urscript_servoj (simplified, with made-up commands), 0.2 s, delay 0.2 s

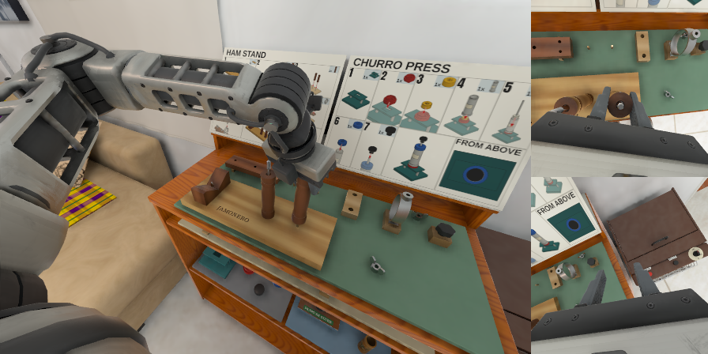R joints 78 65 -44 122 -107 109 60, 434 -317 260, 51 -14 -85, -26 -97 0, 50. L joints 107 42 -96 124 -101 76 66, 427 97 165, 43 -14 -89, -32 -95 -1, 32. Torso joints 340. Base. Camera 117 38 425, 70 34 -62, 44 -90 0
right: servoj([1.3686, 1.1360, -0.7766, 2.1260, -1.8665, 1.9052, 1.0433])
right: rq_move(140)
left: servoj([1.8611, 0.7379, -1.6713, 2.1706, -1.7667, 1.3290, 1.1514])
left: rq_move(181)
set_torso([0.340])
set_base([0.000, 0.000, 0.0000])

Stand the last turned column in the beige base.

left: servoj([1.8040, 0.7411, -1.7078, 2.1911, -1.8520, 1.2975, 1.1833])
left: rq_move(204)
set_base([0.000, 0.000, -0.0002])
